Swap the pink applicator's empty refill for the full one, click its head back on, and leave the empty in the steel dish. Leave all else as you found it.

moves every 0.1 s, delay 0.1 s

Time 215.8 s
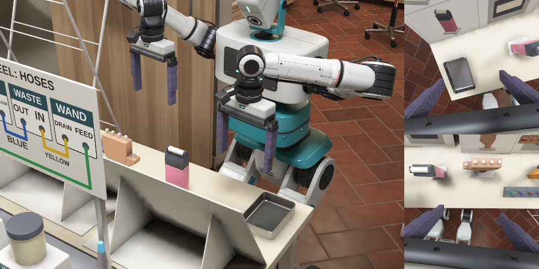C530 R468675604500600500424500565128e447620675 L530687538500600500424500565128e604633543

hold
R502504497498500501500 L496499502
R505509492495499503492 L491498505500499500500
R508516487492498506500 L485497509
R511523482489498509487 L479497512500498500495
R513527478486498511500 L473497514500497500500
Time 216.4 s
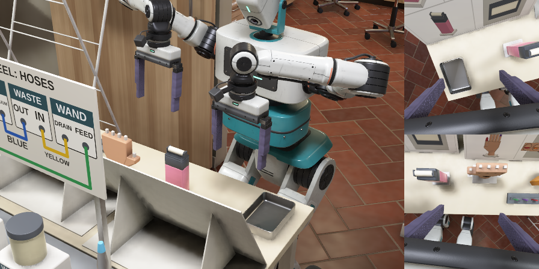C530 R471681600493599491423501563128e447621675 L525686541500600500423500564123e600632543

R514528477485498511487 L469498516500497500494
R515528477485498511500e507494490 L467500518500498500500e469493509
R516528476485497511494 L466501519500498501492
R516527476485497511500 L467503519500497501500
R516528476485497511495 L467505518500497501491
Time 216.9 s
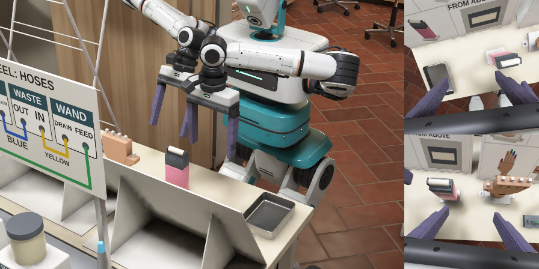C530 R479696587474589464420501560103e450619670 L508686551500600500420500559109e584628547

R516527476484497511500 L467507517500497500500
R516527477484497511495 L468508517500497500492
R515525478485498511500 L471509516500498501500
R515523479486498510500 L476508513500498501497
R513518483489498508500 L482507510e484500510
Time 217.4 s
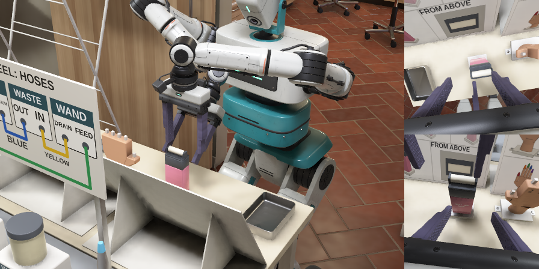C530 R488711575460568439417500556093e461620649 L491690560501600500417500555089e566630553

R509513489492498505500 L487505507499499501500
R505507494495499503500 L493502504
R502502497498499502497
hold
L500500500
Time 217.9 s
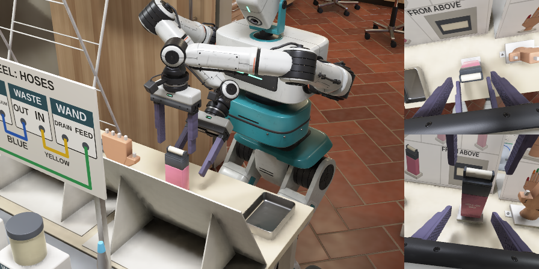C530 R491716570457558431416500554093e468627637 L486692562500600500416500554089e560630556

hold
hold
hold
R495503493 L500508500
R489505486500501500491 L500517499501500500491
R486508480 L500523499
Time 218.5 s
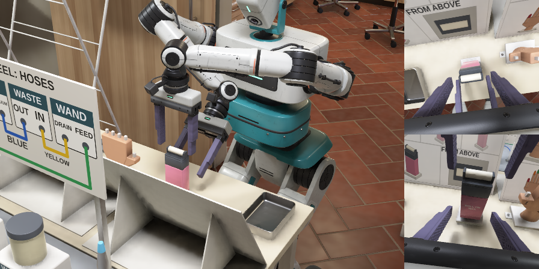C530 R490717568456558432416500554082e468627637 L486694562500600500416500554089e561631556

R486508478500500500494 L500525500500500500486
R489507482 L501520500
R492504489 L500513500
R496502494 L500506500
R498501496500500500460 L500503500500500500460
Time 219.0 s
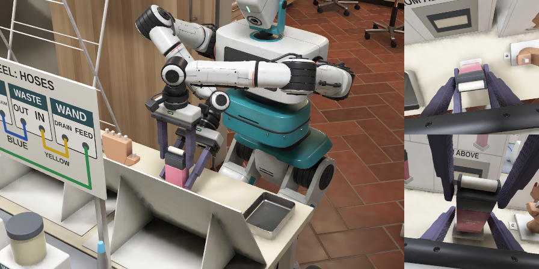C530 R484720559456559432416500554075e466631636 L486705562500600500416500554075e561635553

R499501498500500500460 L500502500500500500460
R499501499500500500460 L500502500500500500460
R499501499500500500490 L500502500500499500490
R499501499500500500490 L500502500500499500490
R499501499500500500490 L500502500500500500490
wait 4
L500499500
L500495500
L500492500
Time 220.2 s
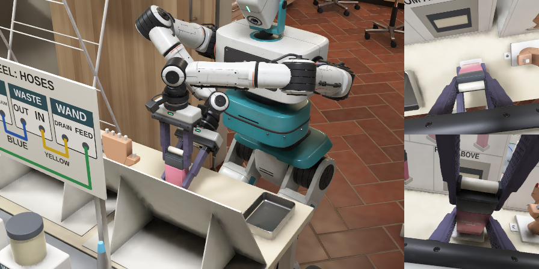C530 R484720558456559432416500554058e466631636 L486705562500600500416500554058e561636553

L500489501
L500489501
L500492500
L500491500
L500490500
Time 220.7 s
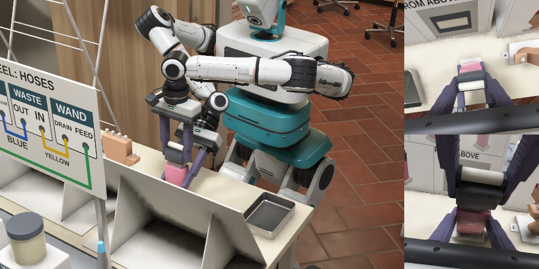C530 R483720558456559432416500554058e466631635 L486700562500600500416500554059e561634554

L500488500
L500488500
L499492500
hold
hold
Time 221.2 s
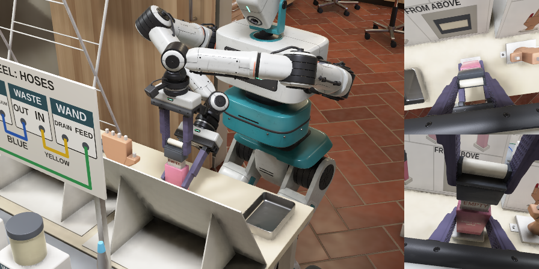C530 R483720558456559432416500554058e466631635 L486695562500600500416500554058e561632555

hold
R500501500500500500517 L502493497
L506486493
L514488482
L523495471e523497488
R500500500 L528499464e528499485
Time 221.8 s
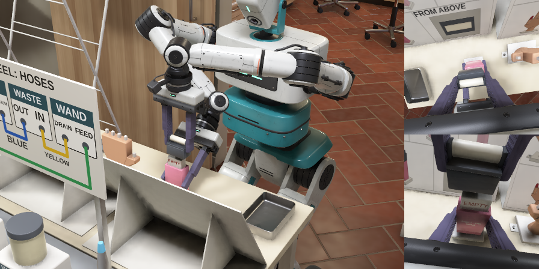C530 R483720558456559432416500554067e466631635 L489691558500600500416500554058e564631554

R500497500500500499500 L530500462e529502485
R501490502502500498500 L531500462
R502481503505501497500e501480513 L531500462
R503471505508501496500 L531500462
R505466506509501494490 L531501462
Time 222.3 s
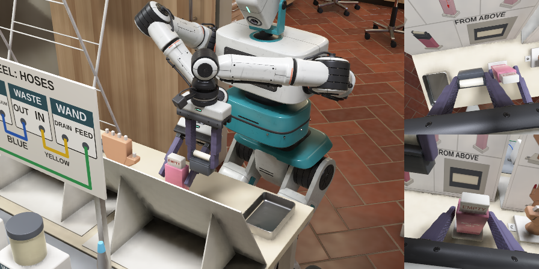C530 R484716559457562434416500554075e466627639 L506690538499600500416499554058e580632546

R503472504506500495500 L528501465
R501482502503500498500 L524500470
R501491501 L518500478
R500495500500500500460 L512500485
R499498499500500500460 L505500492
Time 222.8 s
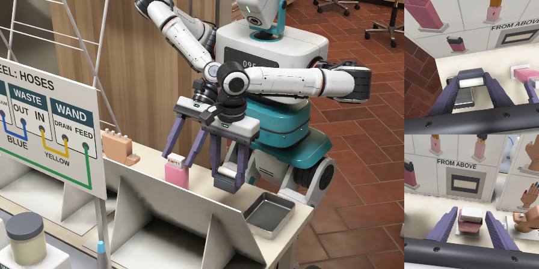C530 R485704561461571441416500555065e465619647 L520691521500600501416499554058e591635542

R500499500500500500460
R500499500500500500490 L500500500
R500499500500500500490
R500500500500500500490
hold
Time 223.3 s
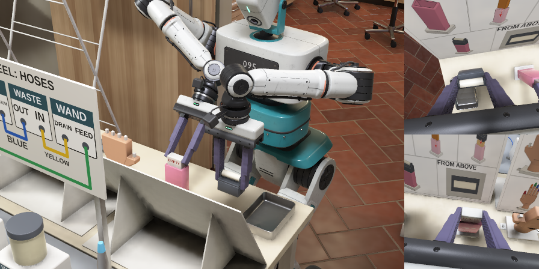C530 R485703561461571441416500555046e465619647 L521691519500600500416500554058e592636542

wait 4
R500490500
R500478500
R500467500
R500461500
R500458500
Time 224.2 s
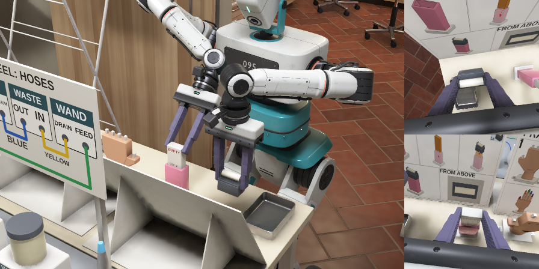C530 R485692561461571441416500555046e464616651 L521691519500600500416500554058e592636542

R504459498500499500500e505486514
R517471494500493500500
R532485489500487500500
R540500485500484500500
R544508484500482500500
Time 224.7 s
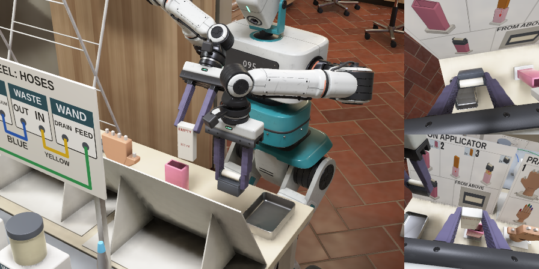C530 R495677558470571437410500543046e466611655 L521691519500600500416500554058e592636542

R545511484499481500500
R545511485499481500500e506508485
R545512486500481499500e507508484 Le499497502
R545512486500481499500
R545511486499482500500
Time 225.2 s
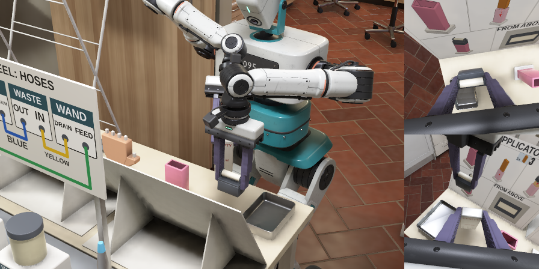C530 R520683550494571430400500509046e470615646 L521691519500600500416500554058e592635542

R545511486500482500500
R545511487500481499500
R543512488500482499500
R538519489499485500500
R530525492499488500500
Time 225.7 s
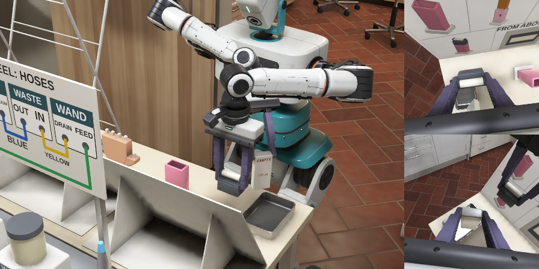C530 R544690543517571432403500475046e475623635 L521691519500600500416500554058e592635542

R517524496500493500500
R505518499500497500500
R500510500
hold
hold
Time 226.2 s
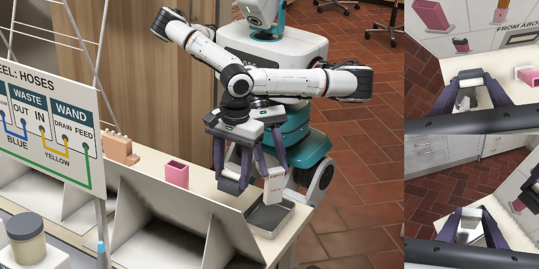C530 R551699541524571433406500466046e477630629 L521691519500600500416500554058e592635542

R500500500
R500501500
R499508499
R498515498
R498518498500500499500e500506496
R499518500
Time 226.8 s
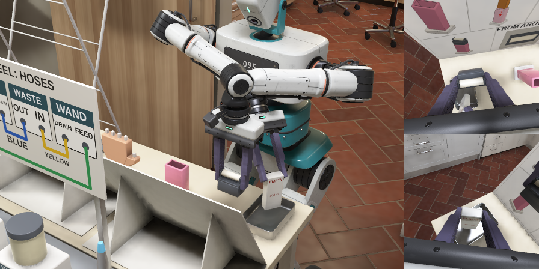C530 R550704540524571434406500466046e477632628 L521691519500600500416500554058e592635542

R500514501
R500508500
R500504499
R500503500500500500525
hold
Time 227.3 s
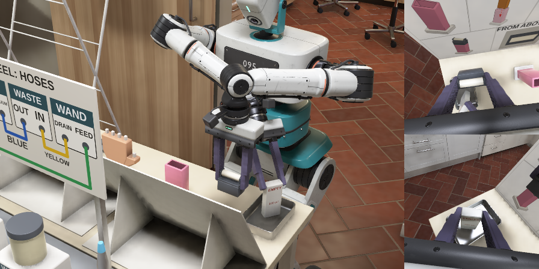C530 R550709540524571434406500466046e477634627 L521691519500600500416500554058e592635542

hold
hold
hold
hold
hold
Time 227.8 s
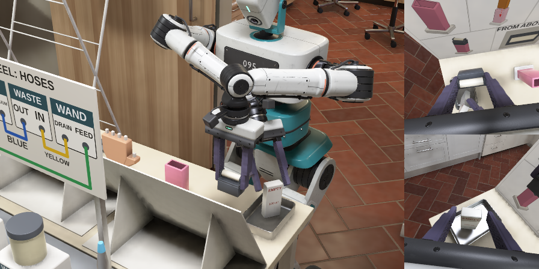C530 R550710541524571434406500466071e477634627 L521691519500600500416500554058e592635542

hold
R499491502
R497480504
R492469508501502500500
R485465513502504499500
R472469517504509498500
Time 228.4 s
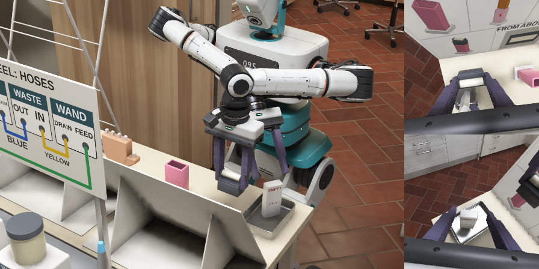C530 R547699543523571434405501468071e476630630 L521691519500600500416500554058e592635542

R461476519505512496500
R456480521506514496500
R454483522507514496500e479488530
R454486522507515496500
R453489522507515496500
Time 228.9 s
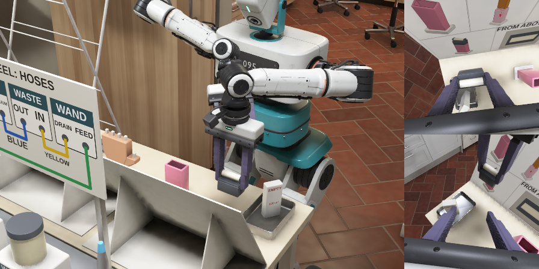C530 R525687554513576437401510492071e464621645 L521691519500600500416500554058e592635542

R452492523507515496500
R451494524507516496500
R451496524508516496500e483500529
R451498524508516496500e485501528
R451500524507516496500e485503527
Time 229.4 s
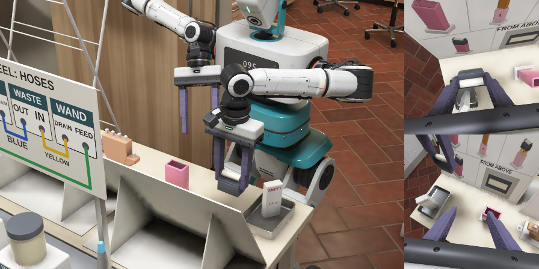C530 R499683567502584445404517522071e452620661 L521691519500600500416500554058e592635542

R451501524507516496500e486504526
R451501524507516496500e488505525
R452501524508515496500e490506523
R453501525508515496500e491506522
R453501525507516496500e492506520
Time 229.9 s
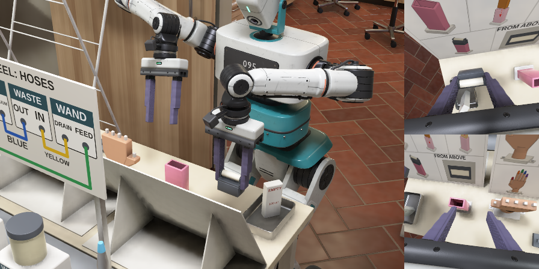C530 R472683580495590457417520551071e445623676 L521691519500600500416500554058e592635542

R452501524507516496500e494506519
R452501524507516496500e495506516
R453501525507515496500e495506514
R454502525507515496500e496505511
R453504525507516496500
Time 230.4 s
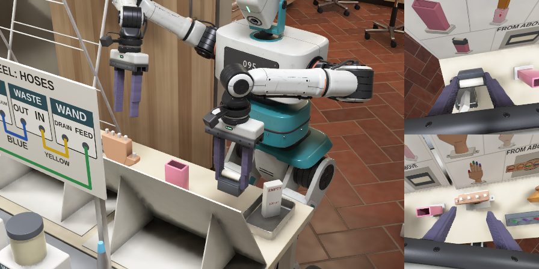C530 R445684593493596471437518576071e441627686 L521691519500600500416500554058e592635542

R454504524507516496496
R454507524507515496500
R455509524507515497491
R455512524507515497500e497506498
R456514524507515497494e498505496
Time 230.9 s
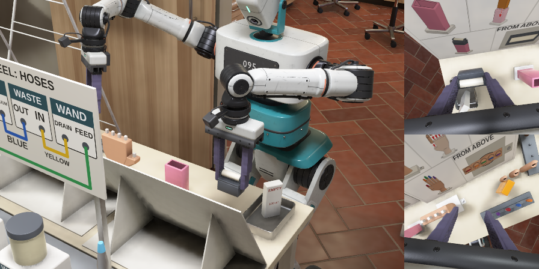C530 R420688606494599486464511592062e438632689 L521691519500600500416500554058e592635542

R457518523506514496500e497507493
R459521522506514497496e496510490
R464524519506512498500
R471525515505509498500
R483522509503506499500
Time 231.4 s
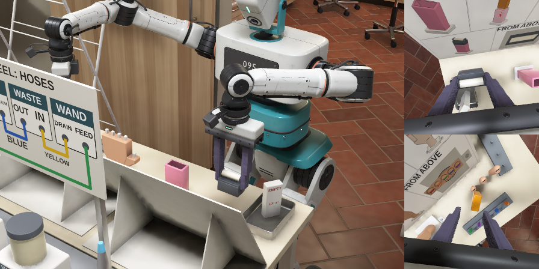C530 R398699618500600498488501599052e436637684 L521691519500600500416500554058e592635542

R493517503
R498509501
R500503500
hold
hold
R500500500
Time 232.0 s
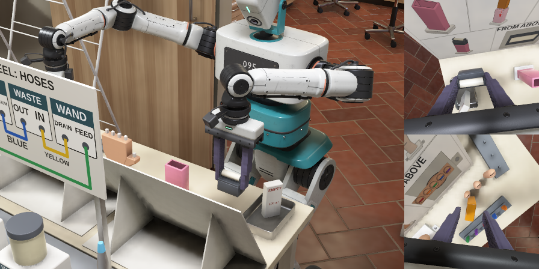C530 R395705620500600500492500600052e435640683 L521691519500600500416500554058e592635542

R500501500500500500494
R500508499
R501515499500500500486
R501516500
R500512500
R500508500
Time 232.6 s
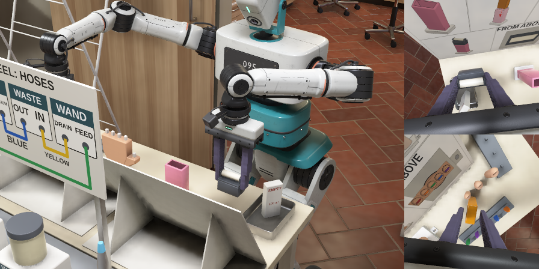C530 R395710619500600500492500600038e434642683 L521691519500600500416500554058e592635542

R500504500499500500462
R500502500
hold
hold
R500491500
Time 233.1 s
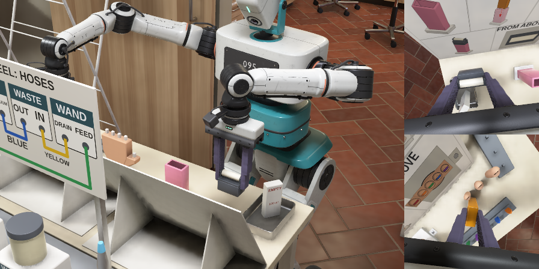C530 R395712619500600500492500600023e434643684 L521691519500600500416500554058e592635542

R501480500
R504468499
R510463498501501500500
R524469494501503500500e507481502
R538479491500505500500e507482509
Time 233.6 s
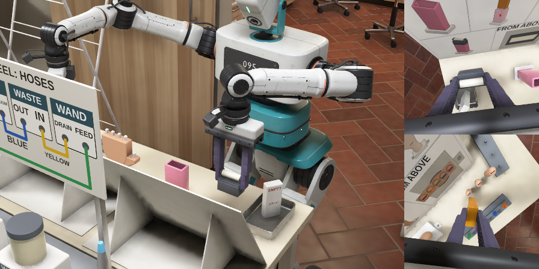C530 R397700619500600500492500600022e435639683 L521691519500600500416500554058e592635542

R547487490500506500500
R549492488500506499500
R549493485500507499500
R549492482500508499500
R548491480500508499500e509485487
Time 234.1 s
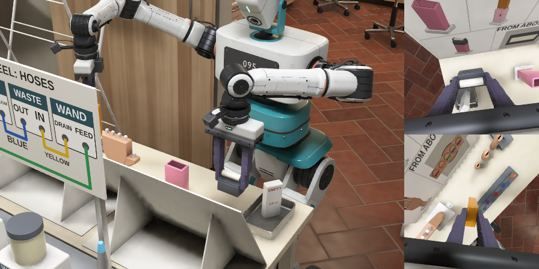C530 R422693613499600500504500600022e438631686 L521691519500600500416500554058e592635542

R547491478500508499500e511484483
R546491477500509499500e512486480
R545491476500509500500e513486478
R544490474499509500500e515486475
R544489473499510500500e517487473
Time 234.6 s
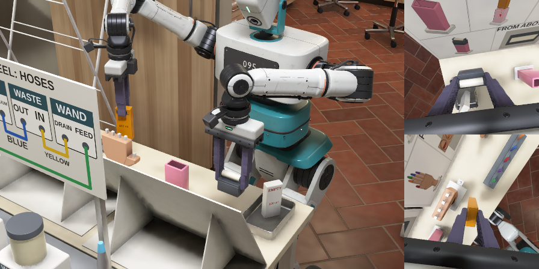C530 R447688601500600501520500598022e445623676 L521691519500600500416500554058e592635542

R543490472500510499500e520488471
R542490471500510499500
R540490469499510500500
R538490466499509500500
R532490462499509500500
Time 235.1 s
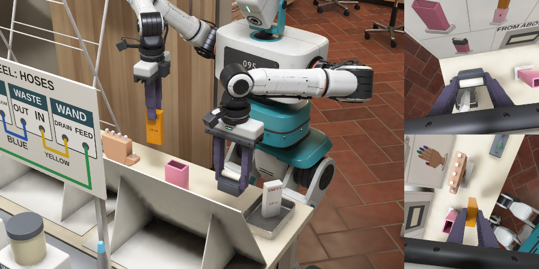C530 R471682586500600500539500592022e457617659 L521691519500600500416500554058e592635542

R526491458499509500500e533503461
R520495458499508500500e533508461
R514500463499507500500e529512464
R507508476499504500500
R502513490
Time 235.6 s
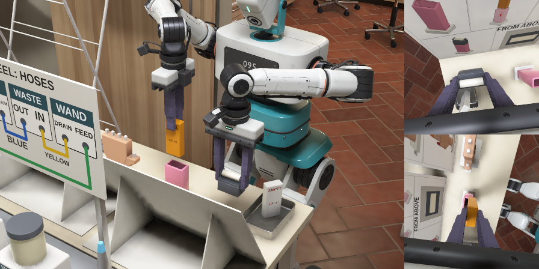C530 R485679564500600501553499585022e474620638 L522691519500600500416500554058e592635542

R499509498
R499503500
hold
hold
R500503501501500500500
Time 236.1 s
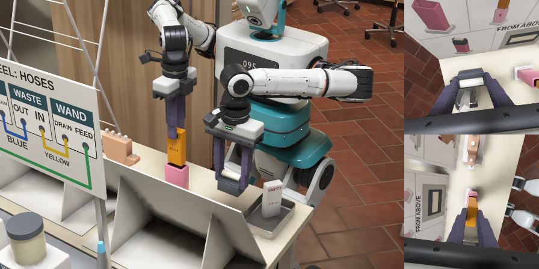C530 R486683562500600500554500584022e475622636 L521691519500600500416500554058e592635542

R499507501
R499509500
R500509500
R500513500
R500519500
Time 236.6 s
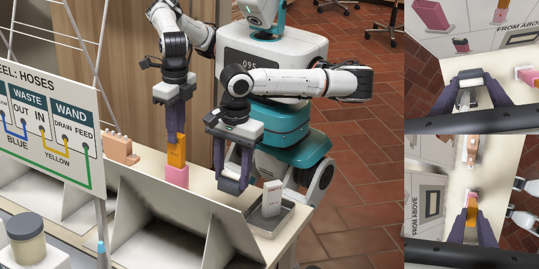C530 R485687562500600500554500584022e474623636 L521691519500600500416500554058e592635542

R500526500
R500528500
R500525500
R500520500
R500514500
